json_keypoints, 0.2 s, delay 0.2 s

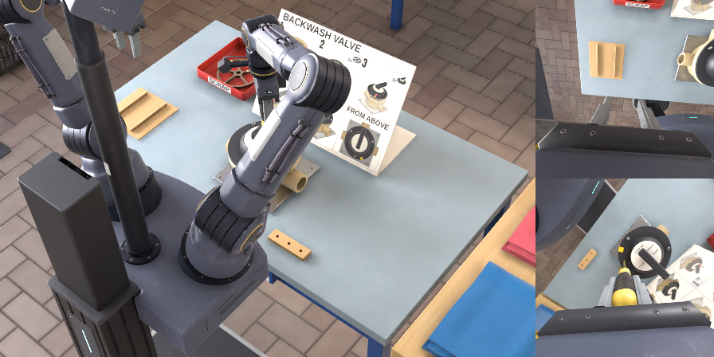R 374 -32 281, 0 0 -100, 66 75 0, 29. L 325 376 307, 0 0 -100, 0 -100 0, 46. Base. Camera -645 -980 1540, 50 47 -73, 65 -76 -5
{"right": {"points": [373.9, -31.5, 401.3, 357.8, -49.9, 281.3, 390.3, -13.3, 281.3]}, "left": {"points": [324.5, 375.8, 427.2, 324.9, 343.0, 307.2, 324.9, 408.9, 307.3]}, "base": [0.0, 0.0, 0.000]}

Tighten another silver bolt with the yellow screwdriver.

{"right": {"points": [345.1, 16.6, 395.4, 345.4, 6.4, 275.4, 343.7, 26.3, 275.3]}, "left": {"points": [325.0, 376.0, 426.9, 325.4, 343.3, 306.9, 325.4, 409.2, 307.0]}, "base": [0.0, 0.1, 0.001]}
